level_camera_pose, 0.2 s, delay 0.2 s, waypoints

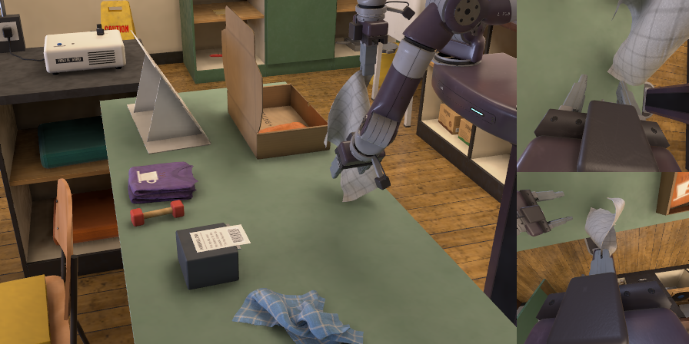R 255 480 1434, 1 100 1, -26 0 97, 2. L 203 681 1306, -16 75 64, 96 -2 26, 56. Base. Camera 815, 0 47 89, 100 1 0
R564620608501600501474500597002 L551670576484575564596498526056 B500500500

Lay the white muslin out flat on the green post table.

R564620609501600501473500596004 L550669580484576564597498526052
